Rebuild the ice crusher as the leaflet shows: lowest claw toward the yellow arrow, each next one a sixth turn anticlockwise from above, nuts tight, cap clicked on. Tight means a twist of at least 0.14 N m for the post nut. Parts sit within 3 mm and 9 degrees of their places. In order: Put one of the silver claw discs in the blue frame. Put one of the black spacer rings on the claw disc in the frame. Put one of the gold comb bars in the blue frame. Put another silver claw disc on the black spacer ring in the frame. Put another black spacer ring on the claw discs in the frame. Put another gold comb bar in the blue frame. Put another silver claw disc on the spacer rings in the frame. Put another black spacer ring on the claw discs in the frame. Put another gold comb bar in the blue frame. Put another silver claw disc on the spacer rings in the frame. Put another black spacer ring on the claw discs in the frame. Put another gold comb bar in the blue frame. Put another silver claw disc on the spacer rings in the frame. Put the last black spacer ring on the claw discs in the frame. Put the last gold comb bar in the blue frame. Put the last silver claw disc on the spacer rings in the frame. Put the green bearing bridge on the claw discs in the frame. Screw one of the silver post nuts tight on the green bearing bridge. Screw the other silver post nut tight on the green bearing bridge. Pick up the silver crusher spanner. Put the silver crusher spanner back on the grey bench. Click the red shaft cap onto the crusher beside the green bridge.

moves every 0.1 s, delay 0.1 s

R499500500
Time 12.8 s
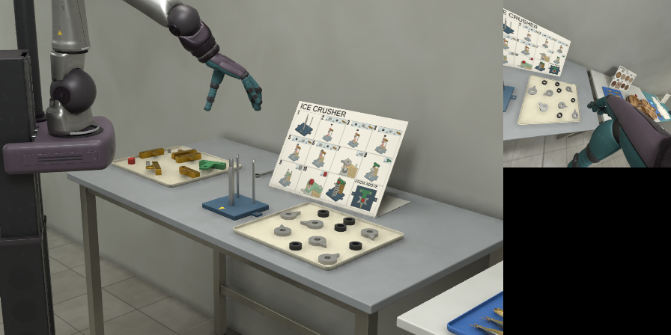C517 R489600716500600500599500517096t515488623i521606624m504606625r487607622l472604602e390508737

Rm500498500
Ri498500500m500481499r500489501l500498501
R499499499i496500500m500456485r500458494l502476507
Ri495500500m502445462r502437467l506446496
Rm502458456r503449447l507439468
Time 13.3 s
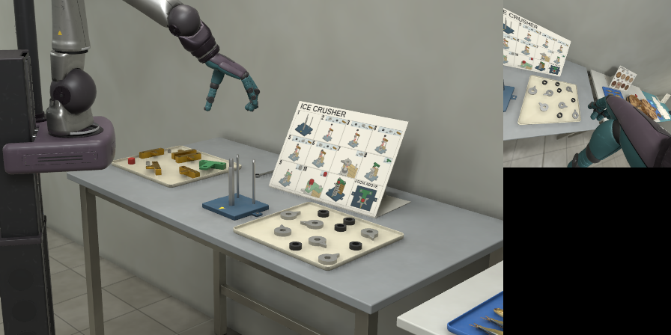C517 R489600716500600500599500517076t515488623i517605624m505553600r488551603l476563606e390508737

Ri498500500m502482469r502476456l505461455
Rr501496479l501489465
Rm500499494l500501483
Rm500500495r500500498
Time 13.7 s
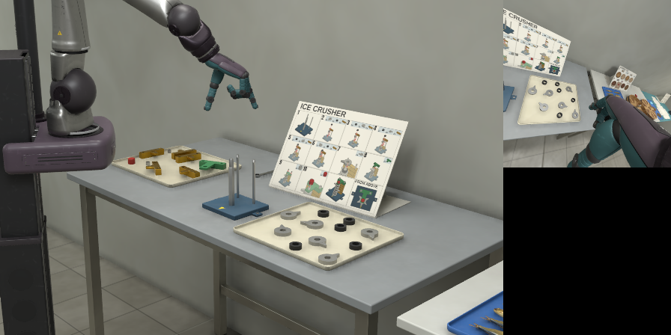C517 R489600716500600500599500517072t515488623i516605624m506543577r490539570l478539562e390508737

Rr500501496l501500497 B502502504
B506507514
Rr500500498 B512515528
Rr500500499 B518523541
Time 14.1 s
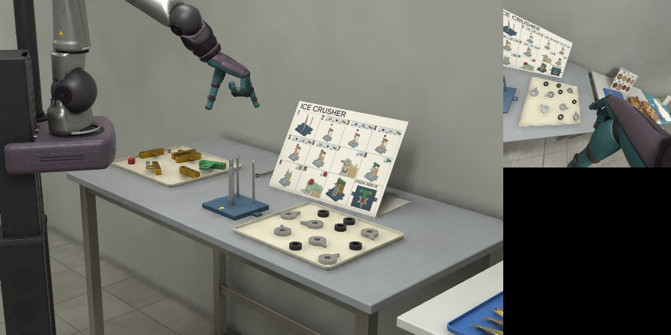C517 R491600722500600500598500521072t515488623i516605624m506544574r490540567l479539560e392508741

B523530553
B526535563
B528539571
B530541575
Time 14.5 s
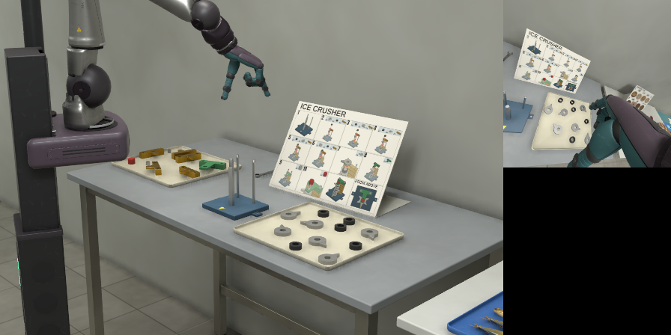C517 R500600761500600500593500538072t515488623i516605624m506544574r490540566l479539560e398508760

B531542576
B530541575
B528539572
B526535565
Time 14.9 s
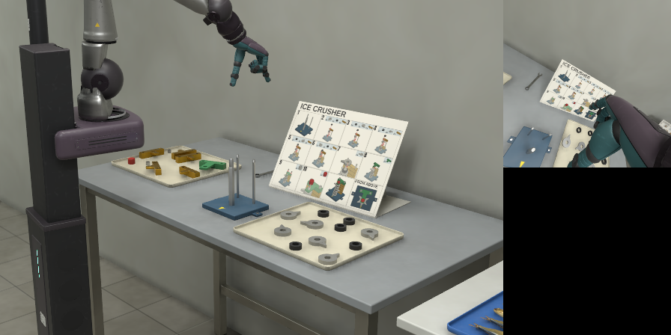C517 R500600808500600500582500557072t515488623i516605624m506544574r490540566l479539560e401508785

B523530556
B519524545
B513517532
B507509518
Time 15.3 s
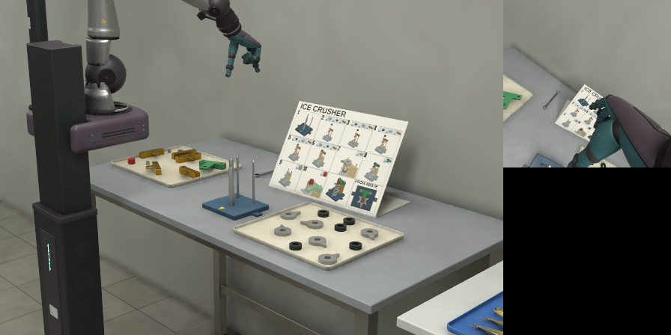C517 R495600838500600500573500568072t515488623i516605624m506544574r490540566l479539560e400508800

hold
hold
hold
hold
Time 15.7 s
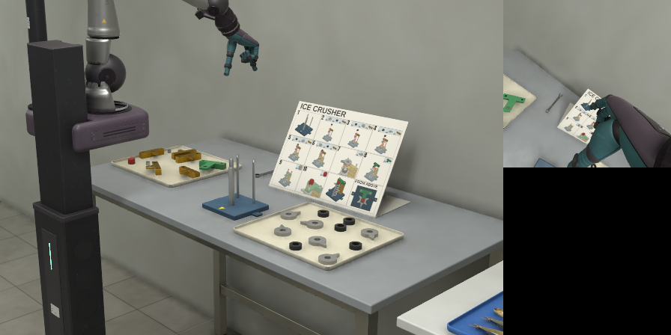C517 R494600838500600500573500569072t515488623i516605624m506544574r490540566l479539560e400508801

hold
hold
hold
hold
R505505493t500510501i500490501
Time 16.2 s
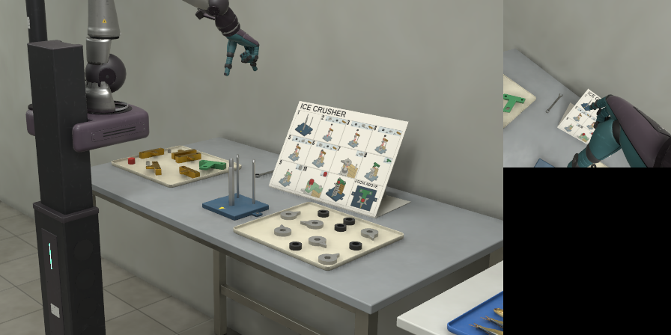C517 R494600839500600500573500569072t515488623i516605624m506544574r490540566l479539560e400508801

R512512486500501500500t500512501i500489501
R523522476501505501500t500514501i500486501
R532529468501510502500t500512500i500487500
R538535461501514503500t500502500i500497500
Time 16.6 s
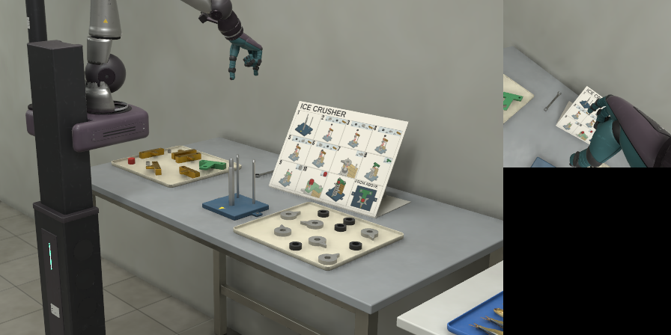C517 R499605834499600500575500566051t515501624i516592625m506544574r490540566l479539560e408509803

R541538457501517503500t500511500i500490500m500500499r500500499l500500499
R542540456501519504500t500505500i500496500m501500500r500501500
R543540456501521504500r500501500
R543540456501523504500t500506500i500493500
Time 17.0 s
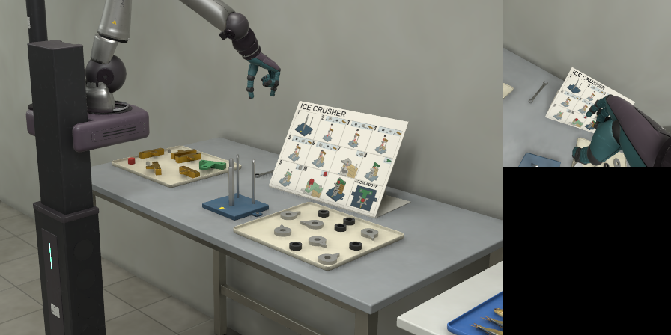C517 R514619819495600502587504549038t515510624i516582625m506544574r490540566l479539559e427514804

R542540456501524504500t500501500i500501500m499500500r500499500l500500501
R542540455502524504500m499500500r500499500
R542540455503525504500
R541540455505526503500
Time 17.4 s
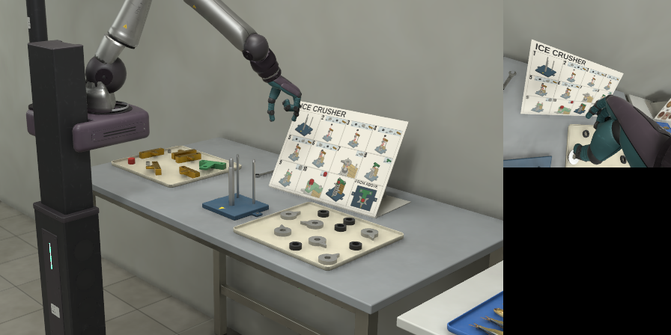C517 R529633803490599507597508523036t515512625i516582625m506544574r490540566l479539560e446523803

R541540455506526501500t500499500
R540539454507526499500
R540539455508526497500
R539539455509527495500
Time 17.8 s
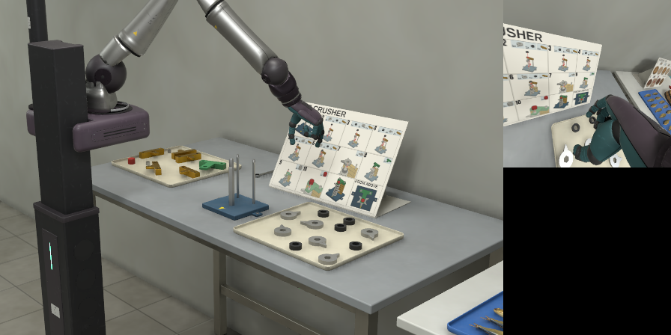C517 R544648788491598518599510492037t515511624i516583625m506544574r490540566l479539560e462536798

R539540456510527493500
R539540455509526492500e528545468
R539540456509525491500e525548468
R539539457508524491500e522551469
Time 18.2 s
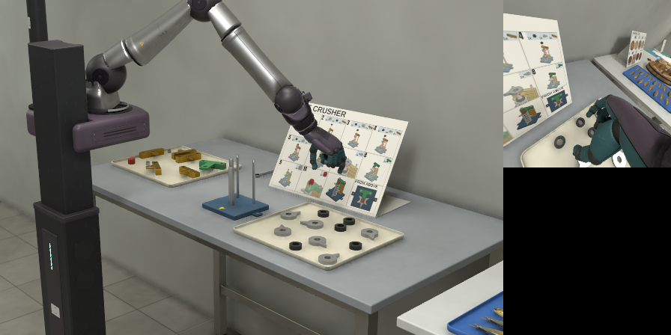C517 R561664770508595530591505458037t515511624i516583625m506544574r490540566l479539560e472552788

R538539457507523491500e519554471
R538538457505522491500e519559481
R537537459504520492500
R533531466503515494500
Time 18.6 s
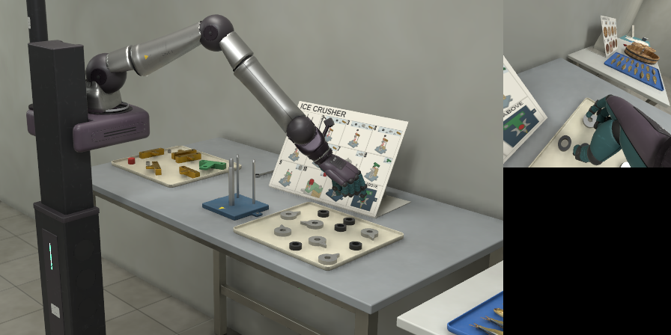C517 R573677756524591533578502438037t515511624i516583625m506544574r490540566l479539560e480573781

R527524475502511495500
R516513486
hold
R502498499
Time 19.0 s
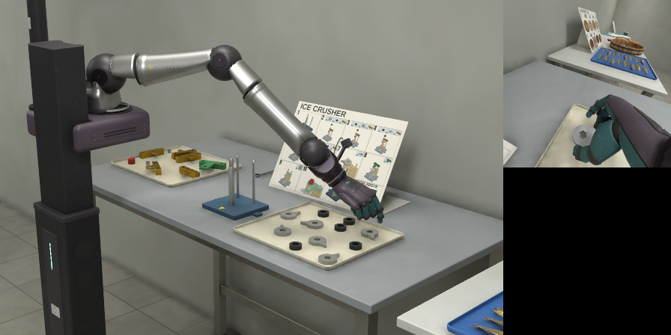C517 R582686748532589532570500429037t515511624i516583625m506544574r490540566l479539560e483587782

hold
hold
hold
hold
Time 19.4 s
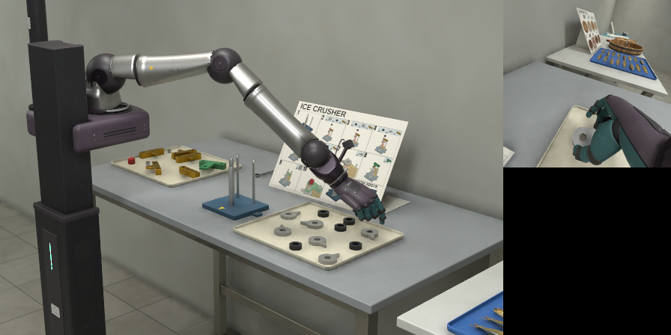C517 R583685748533589531570500429037t515511624i516583625m506544574r490540566l479539560e483587783

hold
R497498500
R497497500
hold
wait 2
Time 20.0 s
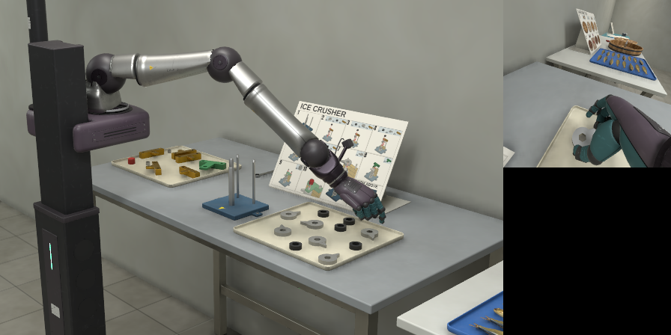C517 R582685747533589531570500428037t515511624i516583625m506544574r490540566l479539560e482586782

R497509500501501501500
R497519499501503501500
R497526499501503501500
R499524500
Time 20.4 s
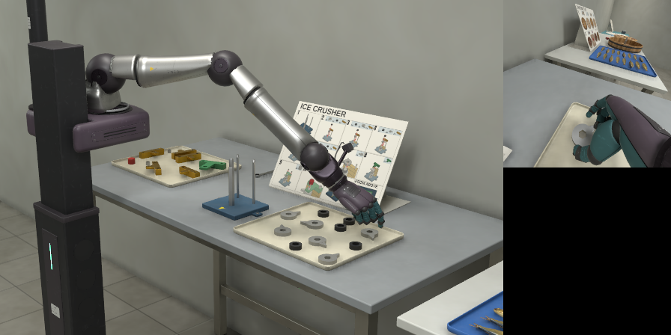C517 R582692747532589532568501427037t515511624i516583625m506544574r490540566l479539560e483591783

R498519500
R498513500
hold
R498503500i499500500
